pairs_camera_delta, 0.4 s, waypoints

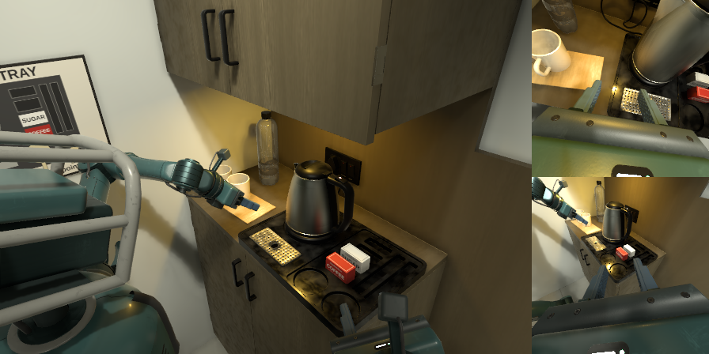R 139 183 458, 7 -18 98, 94 -33 -12, 46. L -53 65 908, 60 34 72, 63 36 -69, 65. Base. Camera 629, -5 -87 -49

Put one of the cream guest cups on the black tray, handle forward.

R: position x=+0 y=+0 z=+0 rotation rx=-0.1 ry=+0.1 rz=+0.0 | L: position x=-65 y=-23 z=+57 rotation rx=+0.3 ry=-1.3 rz=-0.6 grip=-6
